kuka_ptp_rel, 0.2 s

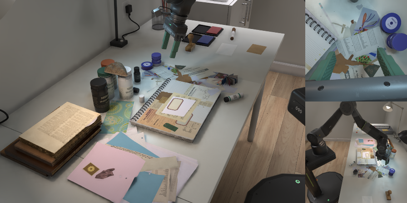R joints 54 58 63 16 50 -68, 431 -539 855, 27 -2 -96, 8 -100 4, 73. Torso joints 465. Camera 796 518 1385, -22 -79 -57, -96 29 -3

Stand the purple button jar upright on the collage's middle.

PTP_REL {A1 3.11, A2 2.34, A3 -5.89, A4 2.37, A5 2.00, A6 3.60}
GRIP(69.4)
